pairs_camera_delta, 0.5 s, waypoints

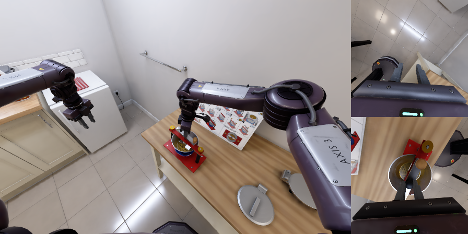R 58 88 676, -1 71 71, -25 68 -69, 19. L -450 33 650, 0 71 71, 29 -68 68, 36. Base. Head 4 45. Camera 733, 0 -71 -71

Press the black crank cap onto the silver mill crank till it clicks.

R: position x=+0 y=+11 z=+9 grip=-18 | L: position x=+0 y=+0 z=+0 rotation rx=+0.1 ry=-0.1 rz=+0.0 | base forward=+0 left=+0 turn_left=+0.0
